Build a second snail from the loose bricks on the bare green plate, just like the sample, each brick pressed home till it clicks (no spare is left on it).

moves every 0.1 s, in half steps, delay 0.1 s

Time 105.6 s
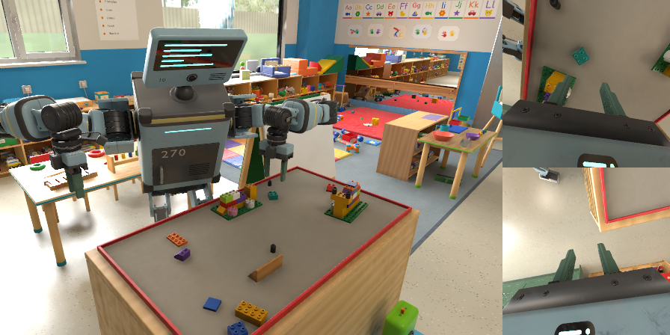C522 R380612460500600500569500428042e314572497 L525625523500600499582500442054e575579581

L595508542500488498500
L595510542500488498500
L595512542500486500500
L597514542500486500500
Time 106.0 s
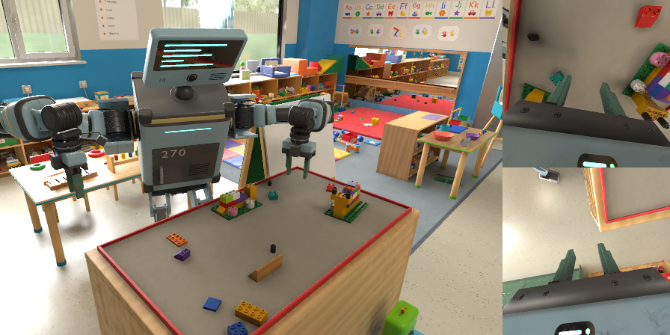C522 R380612460500600500569500428042e314572497 L546627532500600500587500450054e577584602

L597518542500488498500
L595520542502488498500
L591526540502488500500
L582530537500490500500
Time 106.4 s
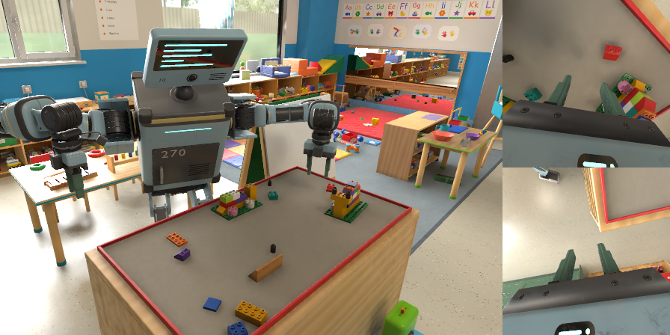C522 R380612460500600500569500428042e314572497 L566630541500600500591500459054e574587617

L562534526500492498500
L537532516500494498500
L516518507
L504506502
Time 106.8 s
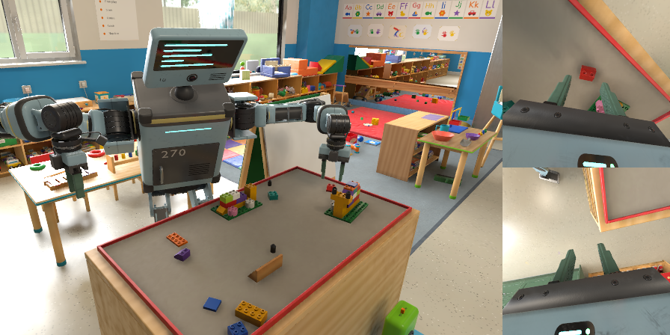C522 R380612460500600500569500428042e314572497 L580637547500600500593500464054e573588624

hold
hold
hold
L498518502
L498536502
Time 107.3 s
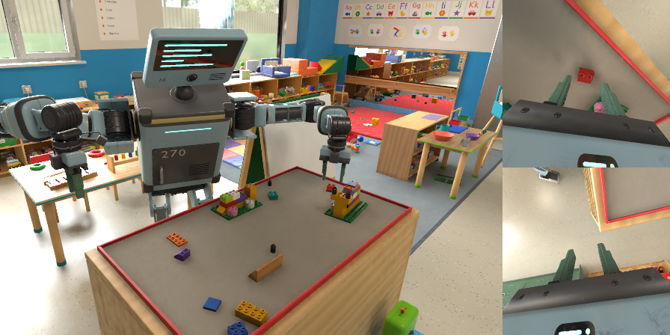C522 R380612460500600500569500428042e314572497 L581638547500600500594500465054e572588624

L500540502
L500532500
L500518500
hold
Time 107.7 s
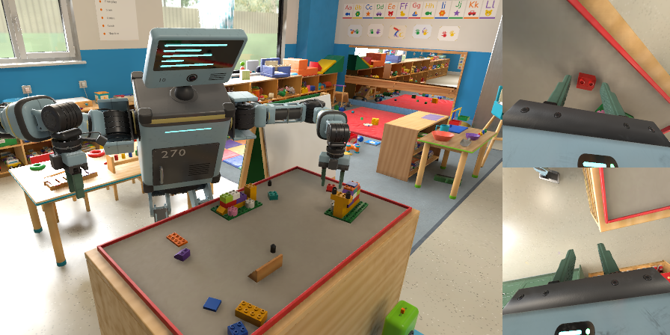C522 R380612460500600500569500428042e314572497 L580646548500600500594500465054e572588625

hold
L500500500500500500460
L500500500500500500460
L500500500500500500460
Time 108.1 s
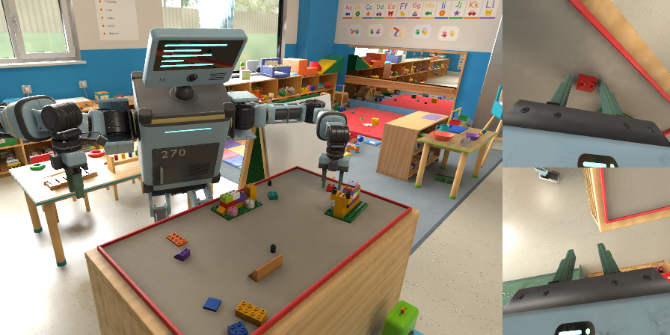C522 R380612460500600500569500428042e314572497 L580646548500600500594500465042e572588625

L500500500500500500465
hold
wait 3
L484472493500502500500
L463446484500506500500
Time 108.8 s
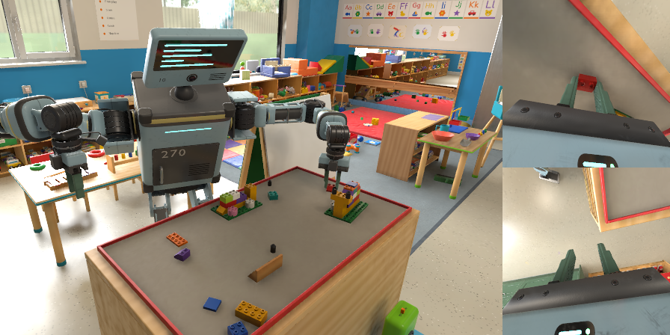C522 R380612460500600500569500428042e314572497 L580646548500600500594500465030e572588625

L438446472500508500500
L420458463500510500500
L409466458500512500500
L405472458500512502500
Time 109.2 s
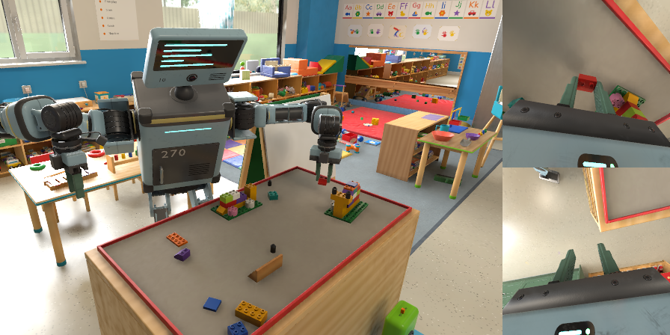C522 R380612460500600500569500428042e314572497 L566635541501600500591499458030e575587616

L405478458500512502500
L405480458500514502500e509492419
L405482458500514502500e505486414
L405484458500512500500e500486408
